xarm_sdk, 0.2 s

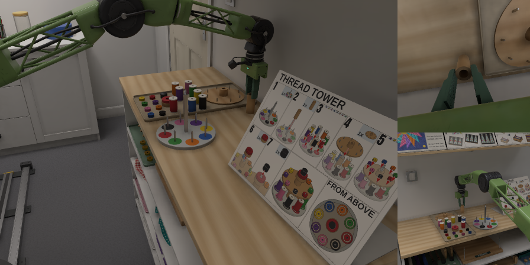R 1163 -6 885, 0 0 -100, 0 100 0, 30. Base. Camera 535 -995 1369, 34 81 -48, 92 -39 0
arm.set_servo_cartesian([1163.0, -6.3, 885.1, 180.0, -0.1, 180.0])
arm.set_gripper_position(244)
base.move(0.0, 0.0, 0.0)

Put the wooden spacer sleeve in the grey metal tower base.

arm.set_servo_cartesian([1158.6, -7.2, 895.7, 180.0, 0.0, 180.0])
arm.set_gripper_position(0)
base.move(0.1, -0.2, 0.0)
